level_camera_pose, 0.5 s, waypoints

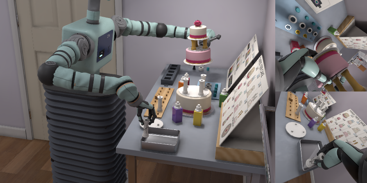R 31 693 1321, 0 100 0, 90 0 43, 13, tips 13 26 104, 18 51 105, 3 53 105. L 355 573 1925, -37 -28 -89, 10 -96 26, 68, tips 9 -1 106, 18 -81 105, 4 -82 105. Base. Camera 813, 0 39 92, 100 0 0
R508673580500600500590500543013t500500500i500500500m500500500 L589643731463472411510404526068t500500500i500500500m500500500 B500500500

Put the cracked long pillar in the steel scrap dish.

R508683580500600499590500543000t500504499i500498500m500498499 L588642731464471412511404527053t505477501i499527500m500516500
